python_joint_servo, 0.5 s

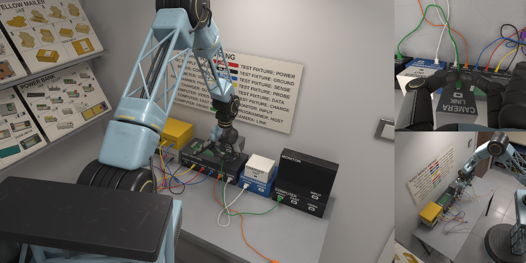R joints 10 45 -10 107 14 27 -104, 685 -201 187, 5 -2 -100, 27 96 -1, 0, tips 0 -14 158, 30 122 159, 0 6 160, -30 119 162. Torso joints 677. Base. Camera -403 -237 975, 85 12 -52, 15 -99 2
arm.servo_j([0.180, 0.780, -0.167, 1.860, 0.252, 0.468, -1.813])
arm.gripper.move(0.000)
arm.move_thumb(0.000, -0.014, 0.158)
arm.move_index(0.030, 0.122, 0.159)
arm.move_middle(0.000, 0.006, 0.160)
arm.move_ring(-0.030, 0.119, 0.162)
torso.move(0.677)
base.move(0.000, 0.000, 0.000)

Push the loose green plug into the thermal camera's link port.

arm.servo_j([0.214, 0.797, -0.141, 1.820, 0.272, 0.509, -1.820])
arm.move_thumb(0.000, -0.008, 0.155)
arm.move_index(0.030, 0.124, 0.157)
arm.move_middle(0.000, -0.004, 0.154)
arm.move_ring(-0.030, 0.121, 0.160)
